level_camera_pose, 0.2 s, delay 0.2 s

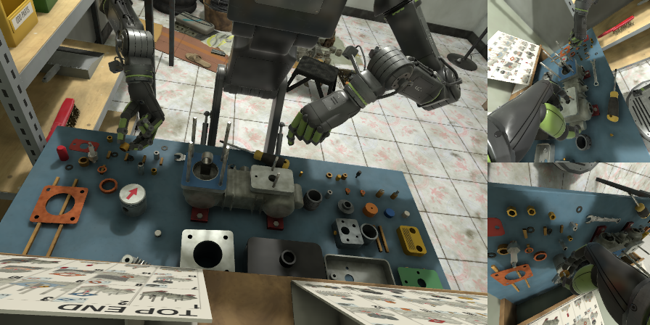R -170 554 509, -30 34 -89, 68 73 5, 11, tips 15 33 124, 23 60 125, 6 59 125, -10 43 56, -22 42 51. L 234 480 519, 0 100 0, 95 0 30, 39, tips 15 -10 124, 15 -84 125, 7 -43 74, -10 -40 66, -21 -39 60. Base. Camera 662, 13 74 66, 98 -18 0
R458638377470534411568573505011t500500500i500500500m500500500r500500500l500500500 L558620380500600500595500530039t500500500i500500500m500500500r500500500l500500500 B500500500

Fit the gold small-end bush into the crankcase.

R480634381483517403552586505000t501511497i499495499m500497499l501500500 L559620380500600500595500530039t500501501m500500499r500500499
